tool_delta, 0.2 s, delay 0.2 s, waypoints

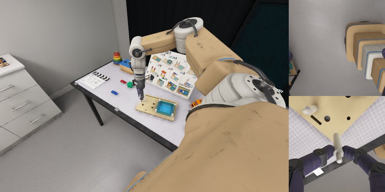R -25 494 489, 0 100 0, 33 0 -94, 7, tips 0 -10 145, 0 13 146. L -522 247 -107, 0 100 0, 64 0 76, 126, tips 0 75 146, 0 -74 147. Base. Head -50 45. Camera 1382, 0 71 71, 100 0 0

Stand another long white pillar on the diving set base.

R516484519500500501493t500530481i500455466 L500500500500500500500 B500500500 E501500
